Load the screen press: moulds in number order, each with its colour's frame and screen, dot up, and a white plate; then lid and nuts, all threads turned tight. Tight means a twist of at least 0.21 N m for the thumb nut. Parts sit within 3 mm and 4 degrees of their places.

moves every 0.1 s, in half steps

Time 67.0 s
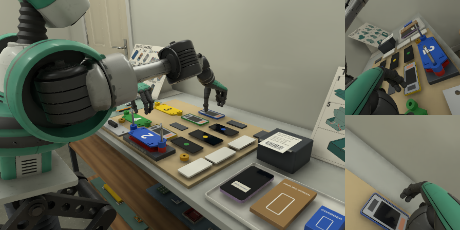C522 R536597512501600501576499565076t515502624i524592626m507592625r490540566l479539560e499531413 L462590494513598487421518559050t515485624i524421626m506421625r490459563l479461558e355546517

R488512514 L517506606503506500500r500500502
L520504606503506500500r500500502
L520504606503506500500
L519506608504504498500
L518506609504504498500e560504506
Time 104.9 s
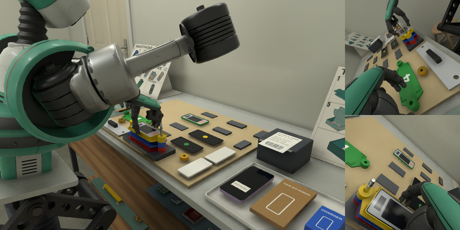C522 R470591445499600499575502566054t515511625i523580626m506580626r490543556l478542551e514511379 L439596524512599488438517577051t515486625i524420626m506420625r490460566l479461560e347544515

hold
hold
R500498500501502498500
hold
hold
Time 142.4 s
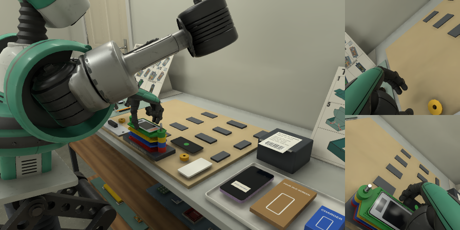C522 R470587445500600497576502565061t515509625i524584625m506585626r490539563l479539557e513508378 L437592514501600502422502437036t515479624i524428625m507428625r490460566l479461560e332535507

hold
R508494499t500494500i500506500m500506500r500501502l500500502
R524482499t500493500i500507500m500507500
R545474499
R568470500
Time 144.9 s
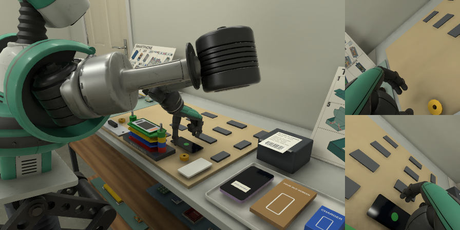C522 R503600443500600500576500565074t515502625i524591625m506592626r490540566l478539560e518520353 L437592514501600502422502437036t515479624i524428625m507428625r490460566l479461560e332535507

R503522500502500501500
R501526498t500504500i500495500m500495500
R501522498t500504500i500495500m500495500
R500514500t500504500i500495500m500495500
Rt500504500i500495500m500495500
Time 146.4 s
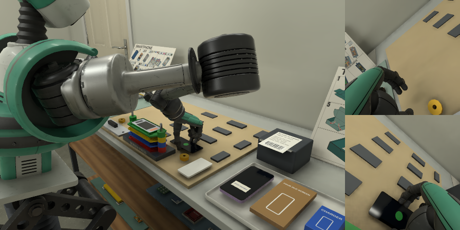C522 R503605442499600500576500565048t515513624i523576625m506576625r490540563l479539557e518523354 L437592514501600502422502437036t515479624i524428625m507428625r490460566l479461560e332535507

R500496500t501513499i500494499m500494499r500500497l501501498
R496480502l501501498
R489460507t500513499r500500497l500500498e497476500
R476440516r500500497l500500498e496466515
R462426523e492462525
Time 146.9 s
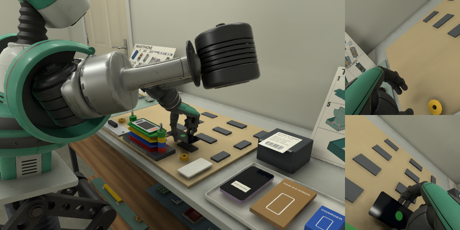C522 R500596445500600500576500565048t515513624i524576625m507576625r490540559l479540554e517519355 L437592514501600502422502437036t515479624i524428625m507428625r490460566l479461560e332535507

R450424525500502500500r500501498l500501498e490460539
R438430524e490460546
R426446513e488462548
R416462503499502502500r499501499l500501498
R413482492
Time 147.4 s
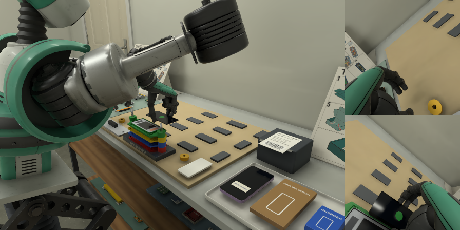C522 R481581448500600500577500563048t515513624i524576625m507576625r490541557l478541551e515509366 L437592514501600502422502437036t515479624i524428625m507428625r490460566l479461560e332535507

R418498486
R439512488498500499500t501513499r500501499
R464518493
R484514497
hold
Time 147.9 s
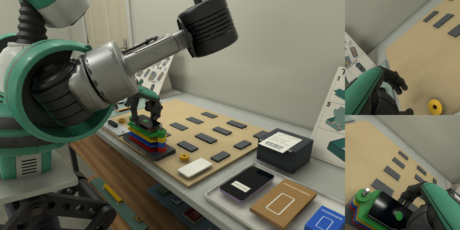C522 R470584446500600499577500563048t515513625i524576625m507576625r490542556l478542551e513508378 L437592514501600502422502437036t515479624i524428625m507428625r490460566l479461560e332535507

hold
hold
R501506498500500503500e498496496
R501512498e503504497
R501510498500500503500e503504497
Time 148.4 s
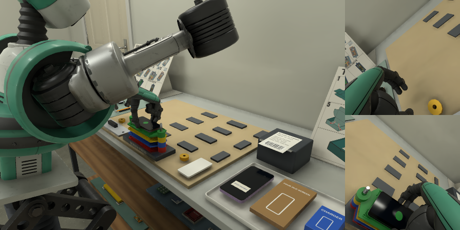C522 R470586446499600499577501563048t515513625i524576625m507576625r490542556l478542551e513508378 L437592514501600502422502437036t515479624i524428625m507428625r490460566l479461560e332535507

Re503502497
hold
hold
Rt501510499i499495500m500495499r500501500
Rt500503500i500498500m500498500r500501500
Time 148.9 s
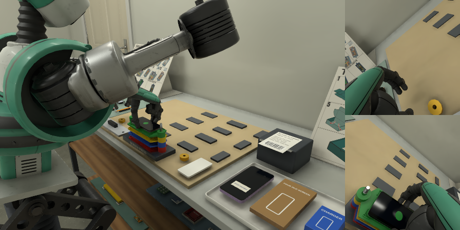C522 R470586446498600499577502563048t515513625i524576625m507576625r490543556l478542551e513509377 L437592514501600502422502437036t515479624i524428625m507428625r490460566l479461560e332534507

Rt500499500i500501500m500501500r500499500
Rt500499500m500501500r500499500
Rt500498500i500502500m500502500
Rt500498500i500502500m500502500
Rt500496500i500504500m500504500
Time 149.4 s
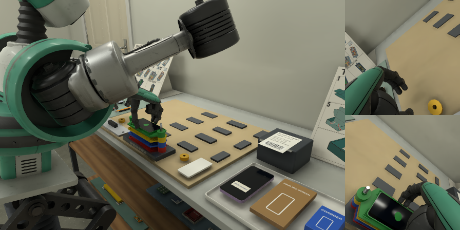C522 R470586446498600499577502563054t515510625i524579625m507579626r490542556l478542551e513509377 L437592514501600502422502437036t515479624i524428625m507428625r490460566l479461560e332534507

Rt500499500i500504500m500505500r500499502l500499501
Rt500501500i500504500r500499506l500498505
Rr500499506l500499504
Rr500499503l500500504
Rr500500502l501499504
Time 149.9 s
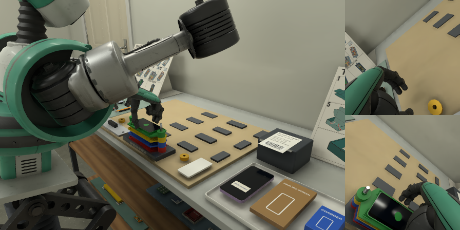C522 R470586446498600499577502563059t515510625i524583625m507583626r490540562l478540556e513509377 L437592514501600502422502437036t515479624i524428625m507428625r490460566l479461560e332534507

Rr500500502
Rl501499503
Rr500500502
R501498498500502500500t500497500i500503500m500503500r500500502
R508488491500508500500t500494500i500506500m500506500
R517480483500518500500
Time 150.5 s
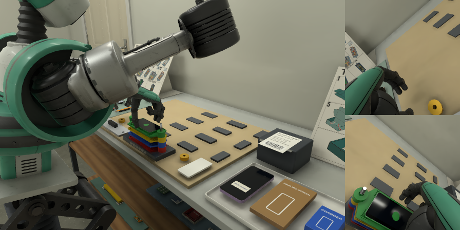C522 R471584444498600499580502560067t515506625i524587625m507587626r490540566l479539560e513508376 L437592514501600502422502437036t515479624i524428625m507428625r490460566l479461560e332534507

R528478474498528499500
R534480466500534497500
R538480464500536497500e502492470
R539480463500538500500e499492467
R539480463500538500500e500494466
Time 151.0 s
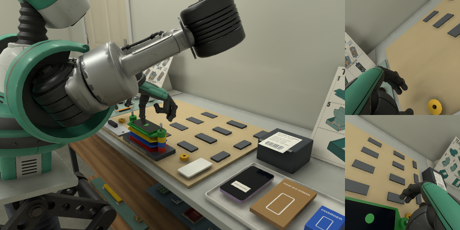C522 R481579436499600500595501531070t515504625i524589625m507589626r490540566l479539560e514507369 L437592514501600502422502437036t515479624i524428625m507428625r490460566l479461560e332535507

R539478463498538499500e500494469
R539480463498538499500e499496470
R538482464498538499500e500496469
R535490464498538499500
R534496466500538497500
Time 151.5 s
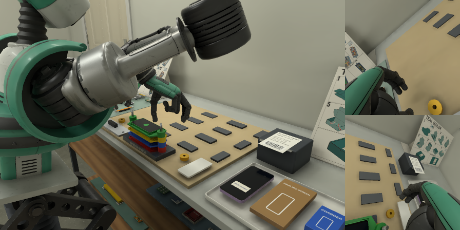C522 R491575426500600500600500496070t515504625i524589625m507589626r490540566l479539560e514506360 L437592514501600502422502437036t515479624i524428625m507428625r490460566l479461560e332535507

R531510466501538498500e494492485
R530522468500538500500e493486489
R527530468498538499500
R526536469498538499500
R525542471501538498500
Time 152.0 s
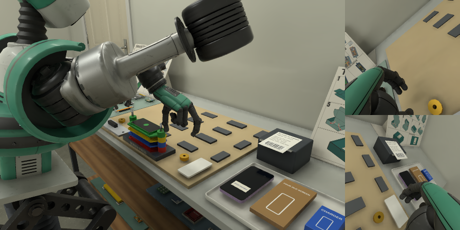C522 R499582417500600500592500462070t515504625i524589625m507589626r490540566l479539560e514507357 L437592514501600502422502437036t515479624i524428625m507428625r490460566l479461560e332535507

R526542469501538498500
R526542469498538499500
R526540469500538500500
R523540470501536498500
R522540471501534498500
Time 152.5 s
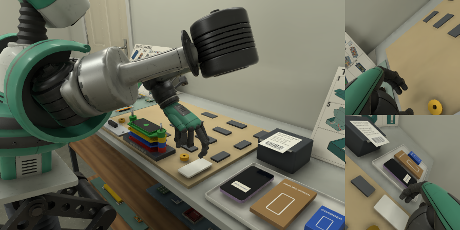C522 R505593409501600500574499432070t515504625i524589625m507589626r490540566l479539560e516514355 L437592514501600502422502437036t515479624i524428625m507428625r490460566l479461560e332535507

R518538479500528500500e503512500
R513532485500520500500e502510504
R506518492
hold
R500500500500500500500
hold
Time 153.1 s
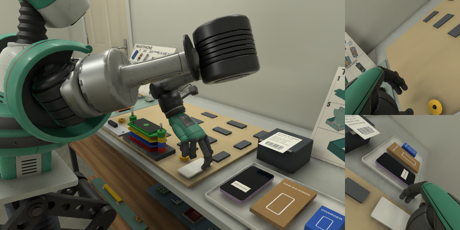C522 R508599406501600500565499424070t515504625i524589625m507589626r490540566l479539560e517517355 L437592514501600502422502437036t515479624i524428625m507428625r490460566l479461560e332535507

hold
L500502500
R500500500e499494504 Le500496500
Re499488507 Le502490501
R500500500e498484509 Le502482501
R498502499e497482510 L498502499e504480501
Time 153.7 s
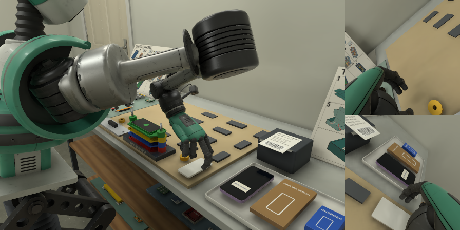C522 R508599407502600500565499424070t515504625i524589625m507589626r490540566l479539560e517515356 L437592514501600502422502437036t515479624i524428625m507428625r490460566l479461560e333533507

Re495480512 Le504476501
Re496478515 Le504474501
R500502500e494474516 Le504472501
Re494474516 L498502499e507470501
Re494474516 L498502499e507468501
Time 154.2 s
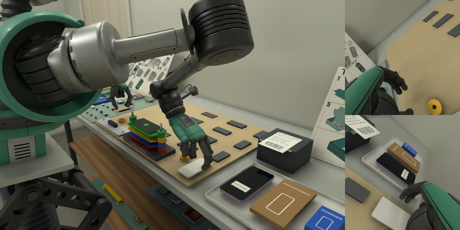C522 R508599407501600500565499424070t515504625i524589625m507589626r490540566l479539560e515508359 L437592514501600502422502437036t515479624i524428625m507428625r490460566l479461560e334526507

Re493474515 Le507468501
Re491474516 Le509470502
Re493476515 L498500499e507472501
Re494482513 Le506474500
Re492482512 Le508474499
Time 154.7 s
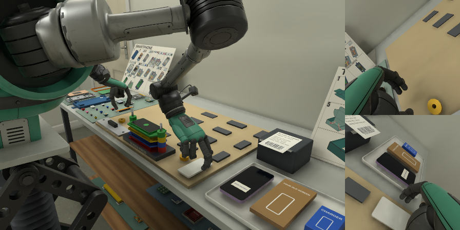C522 R508599406501600500565499424070t515504625i524589625m507589626r490540566l479539560e513502363 L437592514501600502422502437036t515479624i524428625m507428625r490460566l479461560e336518507

R500498500e491476516 Le510472501
Re493478515 Le510474501
Re492484512 L498500499e508478499
R500498500e495486509 L500498497e507480498
Re496490507 L500498500e506484500
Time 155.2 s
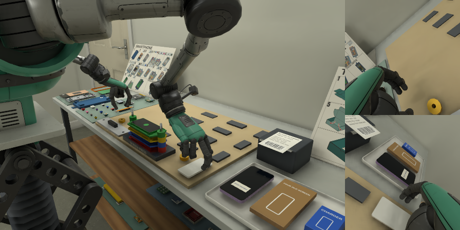C522 R508599407501600500565499424070t515504625i524589625m507589626r490540566l479539560e511496366 L437592514501600502422502437036t515479624i524428625m507428625r490460566l479461560e338511507

Le504490501
R500498500
hold
hold
hold
hold
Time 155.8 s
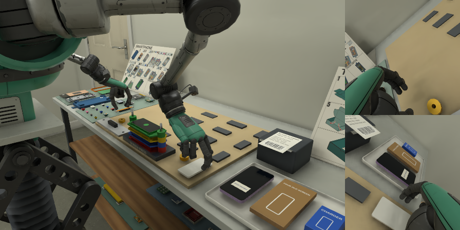C522 R508599407501600500565499424070t515504625i524589625m507589626r490540566l479539560e511496367 L437592514501600502422502437036t515479624i524428625m507428625r490460566l479461560e339510508

hold
R501508498t500504500i500495500m499495500 L496498481
R500520497e500520497 L491498461497500500500
R500526497t500504500i500495500m500495500e500526497 L487498442
R501522498500500500500t500504500i500495500m500495500e498528499 L483498428
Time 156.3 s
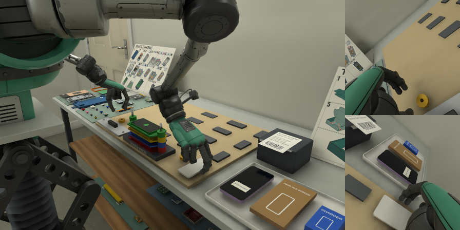C522 R508603406501600500565499424061t515508625i524583625m506584626r490540566l479539560e511499367 L435592504501600501422501437036t515479624i524428625m507428625r490460566l479461560e338510507

R498514499i500495500m500495500 L482502419
Rt500504500i500495500m500495500 L484502426
Rt500504500i500495500m500495500 L487508444
Rt500504500i500495500m500495500 L491512464
Rt500504500i500495500m500494500 L497510482
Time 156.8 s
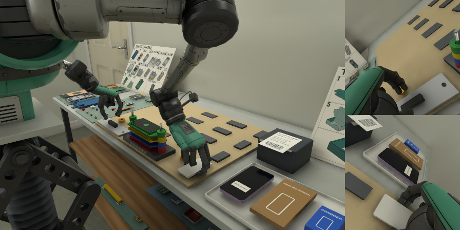C522 R508605406501600500565499424047t515514625i524575625m506576626r490540566l479539560e511501366 L432594489501600501422502437036t515479624i524428625m507428625r490460566l479461560e339513507

Rt500504500i500495500m500494500 L498504493
Rt500501500i500499500m500499500
Rt501506499i499499500m500499499l500500499
Rt501511498i499497499m500497498r500500497l500500498
Rt501513498i499495499m500495498l501500497
Rt500511499i500494499r500500497
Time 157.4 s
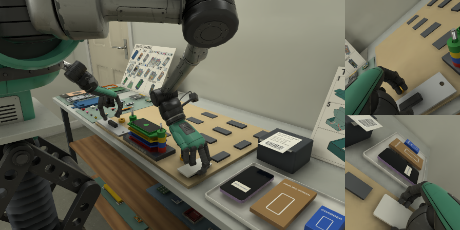C522 R508605406501600500565499424044t515516624i524574625m506574625r490540563l479539558e511501366 L431594489501600501422501437036t515479624i524428625m507428625r490460566l479461560e339514507

Rt500512499i500493499m500493499r500500497l501501497
R500496500500498500500 L502500501t500498500i500502500m500503500
R498480506500494500500r500500497l500500498e502498488 L502514504500500503500t500496500i500504500m500505500
R494462513500488500500r500500497l500500498e501502483 L500526506499498504500m500505500
R489458525499478502500e502502486 L499532504t499497500i500504500m500505500
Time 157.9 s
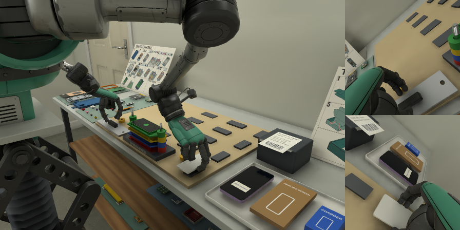C522 R507601408501600500568499427044t515515624i524574625m506574626r491540559l479540554e511501364 L432597490499600501422500437029t516476624i524431625m507433625r490460566l479461560e341515507

R486464535499470502500e500504497 L499530502t499497500i500504500m500505500
R482466540500466500500i499494499r499501498l500501498e499506502 L498520499i500504500m500505500
R481466541500464500500e499502504 L500506500t500497500i500504500m500505500
R481468541500464500500e498496512 Lt500497500i500504500m500505500
R481468541500464500500r500502499l500501499 Lt500497500i500504500m500505500
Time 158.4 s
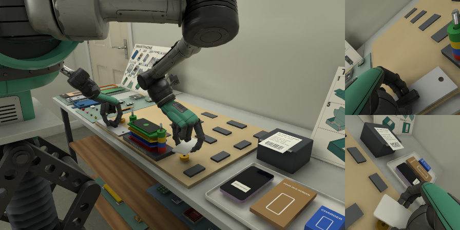C522 R503592418500600500587499452044t515515624i524574625m506574626r490541557l479541551e511501365 L432601490499600500423500437018t515472624i524437625m507440626r490460566l479461560e342517507

R481468544500464500500 Lt500497500i500504500m500500499
R481468544500464500500 Lt500496500i500504500m500499499
R481468541500464500500 Lt500501500i500504500
R481468541502464501500 Lt500499500i499500500
R481468541502464501500e497474513 Lt501493498i499503499m499504499r500500499l500500499
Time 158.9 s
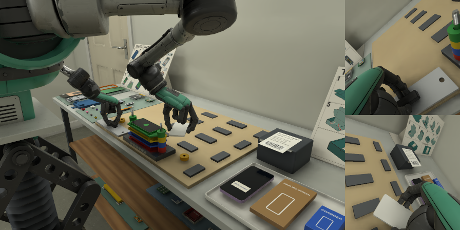C522 R497583429500600500599500483044t515515624i524574625m506574626r490543556l478542551e511496369 L432601490499600500423500437015t515471624i524441626m507440625r490460566l479461560e342516507

R481468541500464500500e497474513 Lt502486496i499505498m499507498r500500497l500500497
R481468541500464500500e497478510 Lt502483495i499508497m499508497l501500497
R479470540502464501500e496476507 Lr500500497
R473478535500464503500 Li498508497r500500497l501499497
R468486528499464502500 Lt501484495m500507497
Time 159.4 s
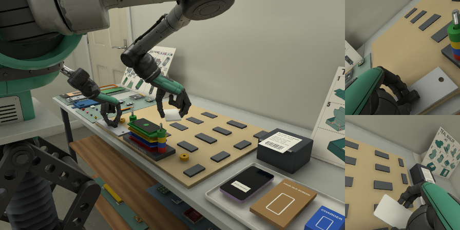C522 R492576440500600500599500517044t515515624i524574625m506574626r490543556l478542551e510490372 L431601490499600500423500437011t515468624i524442625m506442625r490460562l479461556e342517507

R462494523500464500500 Lr500500497l500500498
R456504518500464500500 Lr500499497l500500498
R448512511502464501500
R445518509502466501500e496502517
R445520506502466501500e494502519 Lr500499498l500499498
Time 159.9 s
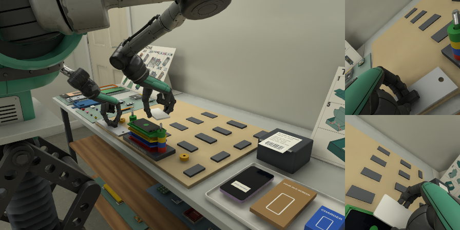C522 R479577444499600500588501548044t515515624i524574625m506574626r490543556l478542551e509490375 L432601490499600500423500437011t515468624i523442625m506442625r490459558l479460553e342517507

R450520507500468500500e495504522
R459526505500474500500
R475528502500484500500 Lr499499499l500499499
R490514502502492501500
R497506500
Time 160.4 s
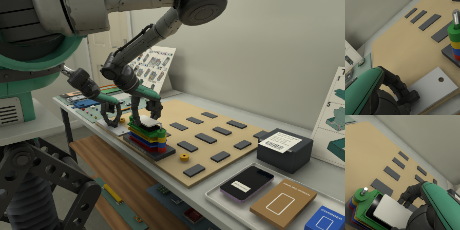C522 R470583445499600500576501565044t515515624i524574625m506574626r490543556l478542551e508493380 L432601490499600500423500437011t515468624i523442625m506442625r490458556l478458551e342517507

hold
hold
Lr500499500l501501502
hold
hold
Ll501501501
hold
Ll501501501
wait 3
R500506500
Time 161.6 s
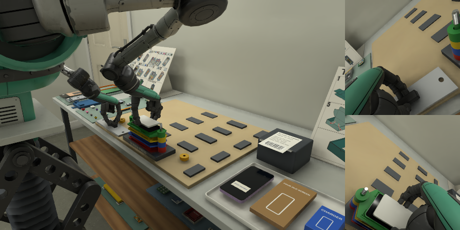C522 R470583445499600500576501565044t515515624i524574625m506574626r490543556l478542551e508493380 L432601490499600500423500437011t515468624i523442625m506442625r490457557l479460553e342517507

R498510499
R498508499502500501500
hold
hold
Rt501509499i500496499m500495498
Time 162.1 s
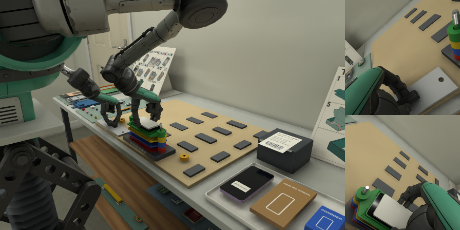C522 R470585445498600501576501565044t515515624i524574625m506574626r490543556l478542551e508494380 L431601490499600500423500437011t515468624i523442625m506442625r490457557l479460553e342517507

Rt500503500i500498500m500498500
Rt500499500i500501500m500501500
Rt500499500i500502500m500502500
Rt500499500i500502500m500502500
Rt500498500i500503500m500502500
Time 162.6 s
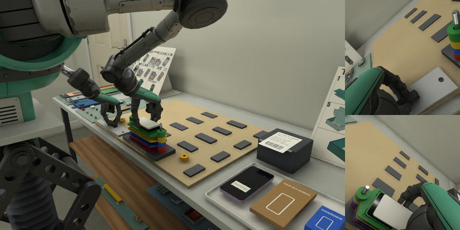C522 R470585445498600501576501565048t515513625i524576625m507576625r490543556l478542551e508494380 L432601490499600500423500437011t515468624i523442625m506442625r490457557l479460553e342517507

Rt500496500i500504500m500504500
Rt500499500i500505500m500505500r500500503l500499504
Rt500501500r500499504l500499503
Rr500498507l500498505
Rl500500503
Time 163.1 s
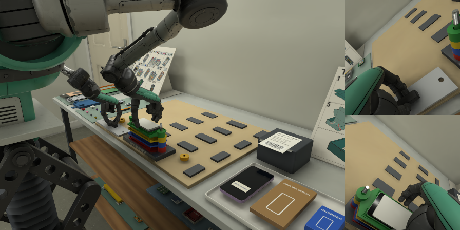C522 R470585445498600500576501565054t515512625i524581625m507581626r490541561l478540554e508494380 L432601490499600500423500437011t515468624i523442625m506442625r490457557l479460553e342517507

Rt500501500r500501503l500500503
Rr500500502
Rr500500502l500500502
hold
R503498497r500499501l501500501
R513492488500492500500l501499501
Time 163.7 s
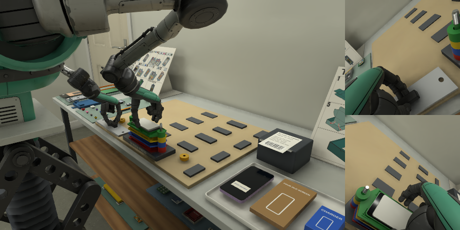C522 R470585445498600500576501565054t515512625i524581625m507581626r490541565l478540559e508494379 L431601490499600500423500437011t515468624i523442625m506442625r490457557l479460553e342517507

R526486475500482500500
R542484460500472500500e519484403
R554486449500466500500e516500370
R556490443500462500500e507508349
R553494443498460499500e492520352
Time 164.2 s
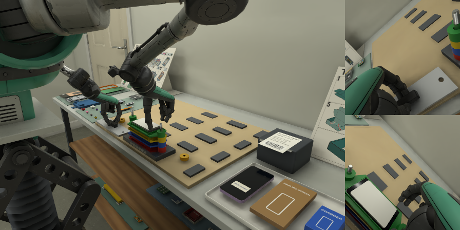C522 R481581434498600500557501582054t515512625i524581625m507581626r490540566l479539559e511492352 L432601490499600500423500437011t515468624i523442625m506442625r490457557l479460553e342517507

R548494452498462499500e481518371
R542500460500462500500e474516394
R533508470500460500500e475518424
R524512481500460500500e481516448 L502494501
R519516487500460500500e488512471 L507474504
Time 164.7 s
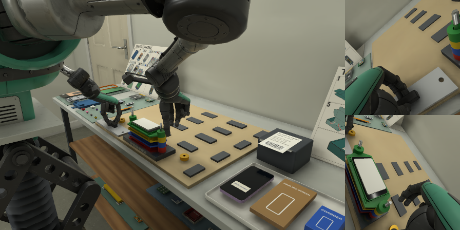C522 R491582425498600501524500597054t515512625i524581625m507581626r490540566l479539559e506496327 L432601490499600500423500437011t515468624i523442625m506442625r490457557l479460553e342517507

R515520492497460500500e495512488 L516448506
R514522493497460500500e498512496 L536426510
R512522492500460500500e500508500 L554412514
R512520492500460500500e502506504 L566406512
R512522492500460500500e502516504 L568412503500502500500
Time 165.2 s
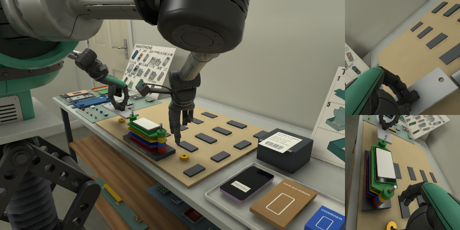C522 R495587423499600500489500599054t515512625i524581625m507581626r490540566l479539559e505499326 L442582492499600500423500437011t515468624i523442625m506442625r490457557l479460553e346513509

R511520493500460500500e502520507 L570426476
R511518493502460501500e504516511 L568446445
R511518493502458501500 L560468417
R511518493502458501500 L551486402
R511520493500460500500 L547496395
